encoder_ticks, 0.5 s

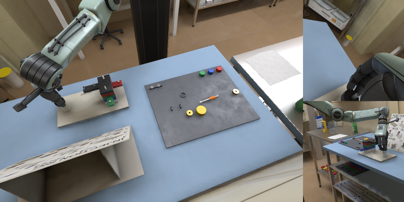R joints 7 45 46 -35 -103 107, 690 -203 88, 0 0 -100, -48 -88 0, 28, tips 19 32 148, 31 79 149, 9 80 150, -13 51 67. Torso joints 751. Base. Camera 936 246 600, -51 -14 -85, -20 98 -4
2132,2561,2574,1645,871,3260,28,19,32,148,31,79,149,9,80,150,-13,51,67,751,0,0,2048

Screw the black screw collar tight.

2141,2667,2365,1698,880,3438,14,22,48,144,30,72,148,8,69,146,-13,51,68,751,0,0,2048
